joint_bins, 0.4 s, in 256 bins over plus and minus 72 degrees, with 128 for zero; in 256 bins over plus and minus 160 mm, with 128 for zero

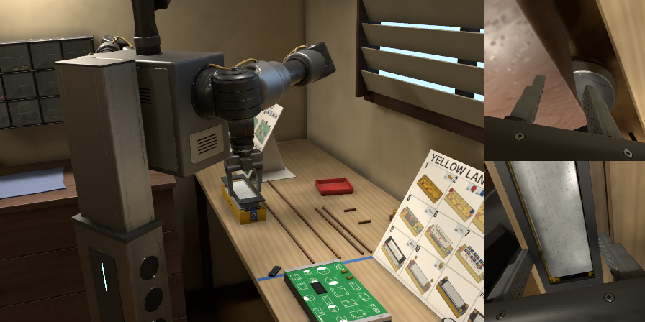R joints 95 1 -114 134 -69 -13 -14, 307 -74 845, 0 0 -100, 80 -59 0, 79. L joints 102 48 -118 137 -71 -8 8, 369 303 881, 0 0 -100, 21 -98 0, 47. Torso joints 715. Base. Camera -785 -954 1415, 74 60 -32, 61 -79 -6

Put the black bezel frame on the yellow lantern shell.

127 128 127 127 128 127 127 160 128 128 128 128 128 128 128 109 128 128 128 128
